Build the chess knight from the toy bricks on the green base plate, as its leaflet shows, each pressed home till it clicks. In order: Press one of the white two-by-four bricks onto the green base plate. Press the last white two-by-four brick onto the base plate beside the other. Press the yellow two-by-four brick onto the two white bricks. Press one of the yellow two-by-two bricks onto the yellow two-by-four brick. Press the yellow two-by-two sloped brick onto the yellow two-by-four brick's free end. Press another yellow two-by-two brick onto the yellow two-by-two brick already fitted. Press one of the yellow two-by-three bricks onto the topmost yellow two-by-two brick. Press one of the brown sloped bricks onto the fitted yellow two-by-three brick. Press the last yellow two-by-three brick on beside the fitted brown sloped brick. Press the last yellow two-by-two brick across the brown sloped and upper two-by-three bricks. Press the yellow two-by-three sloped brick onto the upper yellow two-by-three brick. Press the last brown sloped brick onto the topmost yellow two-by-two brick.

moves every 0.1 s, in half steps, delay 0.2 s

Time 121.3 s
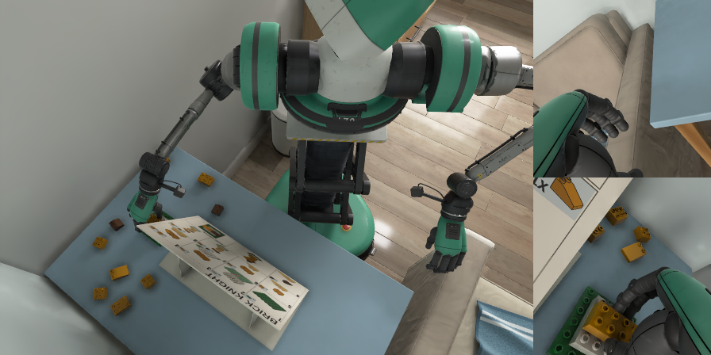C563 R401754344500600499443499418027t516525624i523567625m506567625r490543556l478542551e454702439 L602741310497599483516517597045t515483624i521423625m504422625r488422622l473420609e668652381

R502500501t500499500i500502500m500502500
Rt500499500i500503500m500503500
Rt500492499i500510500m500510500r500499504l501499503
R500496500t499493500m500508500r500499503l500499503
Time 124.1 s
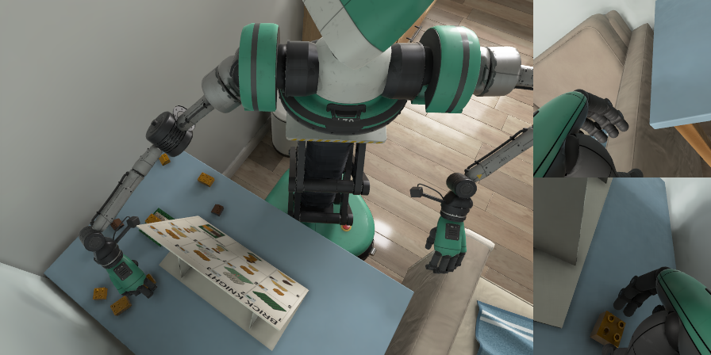C563 R400760300500600500567500426032t515523624i523570625m506570625r490541566l478539560e427691382 L602741310497599483516517597045t515483624i521423625m504422625r488422622l473420609e668652381

Rt501512496i499496498m500496498r500500498l500501498
Rt502523492i499491497m499491496r500500497l501500497
Rt503528490i499487496m499488495l501501497
Rt503526491r500500497l501501497
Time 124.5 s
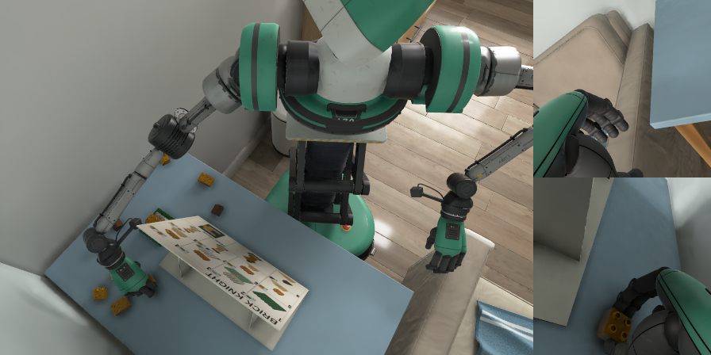C563 R400761300500600500567500426027t515526624i523568625m506568625r490541564l478539558e427691381 L602741310497599483516517597045t515483624i521423625m504422625r488422622l473420609e668652381

R500496500t503527491i498485496m500486495r500500497
R500476500l500500498
R501452503r500500497l500500498
R505430523
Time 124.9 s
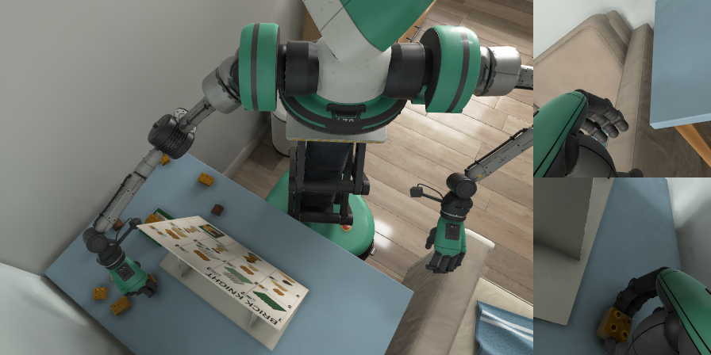C563 R400759300500600500567500426026t515527624i524567625m507568625r490541561l479540555e427691382 L602741310497599483516517597045t515483624i521423625m504422625r488422622l473420609e668652381

R511422546498504499500m499487495r500501497l500501498
R514442562499516497500e483482602
R511470570501528498500e507506602
R506486566501546498500r500501498l500501498e523518603
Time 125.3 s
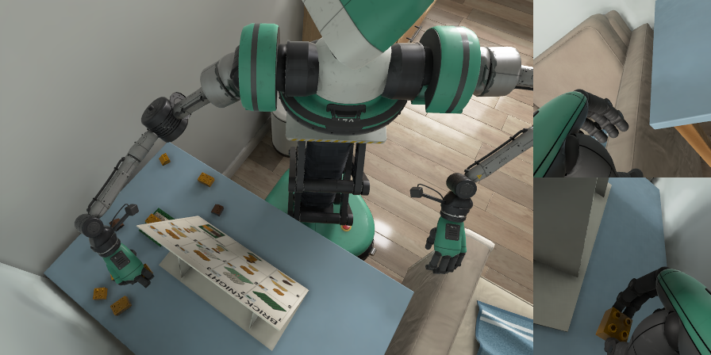C563 R402745308500600499563500422026t515527624i523567625m507568625r490541558l478541553e422687398 L602741310497599483516517597045t515483624i521423625m504422625r488422622l473420609e668652381

R503492558502568501500e531518604
R502492549502580501500
R503492546500584500500
R504494544500584500500
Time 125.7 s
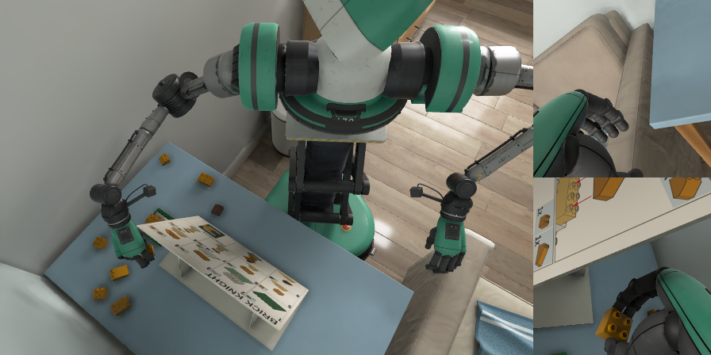C563 R403743321500600501523501403026t515527624i523567625m507568625r490542556l478542551e428690420 L602741310497599483516517597045t515483624i521423625m504422625r488422622l473420609e668652381

R505496546500584500500
R505498551501580498500
R505500557501572498500
R505506557502552501500
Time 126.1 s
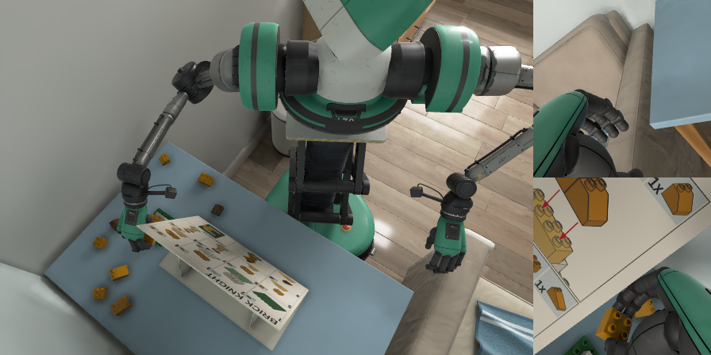C563 R404742331500600501463501407026t515527624i523567625m507568625r490542556l478542551e440696433 L602741310497599483516517597045t515483624i521423625m504422625r488422622l473420609e668652381

R507516551502526501500
R505516534
R503510516
R501504503503498499500
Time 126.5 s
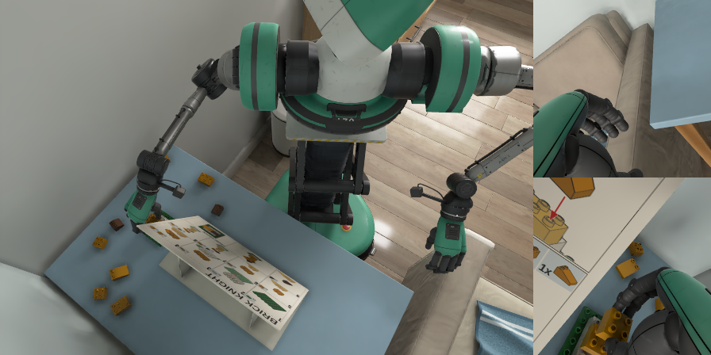C563 R405744341500600500441500419026t515527624i523567625m507568625r490542556l478542551e450699439 L602741310497599483516517597045t515483624i521423625m504422625r488422622l473420609e668652381

hold
hold
R500508500
R499518502
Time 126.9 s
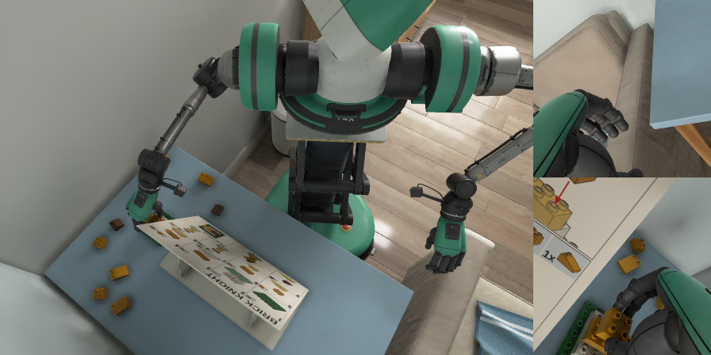C563 R405744342501600502442502418026t515527624i523567625m507568625r490542556l478542551e450699440 L602741310497599483516517597045t515483624i521423625m504422625r488422622l473420609e668652381

R499522502499498497500
R500518500
R500514500500500500500
R500510500
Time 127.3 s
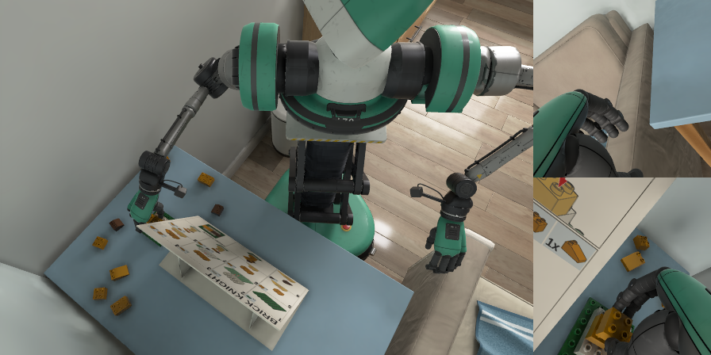C563 R405748342502600501443502418026t515527624i523567625m507568625r490542556l478542551e450699439 L602741310497599483516517597045t515483624i521423625m504422625r488422622l473420609e668652381

R500508500
R500512500
R500516500
R500518500
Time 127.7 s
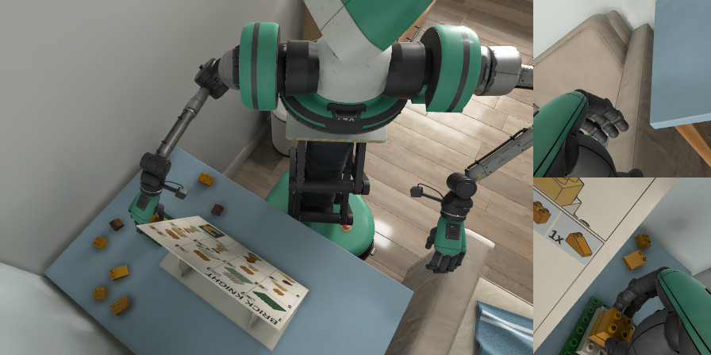C563 R405749342501600501443501418026t515527624i523567625m507567624r490542556l478542551e451700439 L602741310497599483516517597045t515483624i521423625m504422625r488422622l473420609e668652381

R499518502
R499520502
hold
R499520502
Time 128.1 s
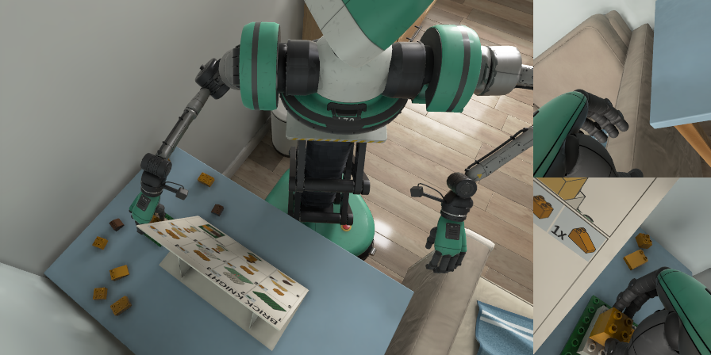C563 R405750342501600500443501418026t515526624i523567625m507567624r490542556l478542551e451700439 L602741310497598483516517597045t515483624i521423625m504422625r488422622l473420609e668652381

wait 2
R500510500t501515496i499493498m500494498
R500500500500500500500t500501500i500499500m500499500
R500500500t500499500i500501500m500501500
Rt500499500i500502500m500501500
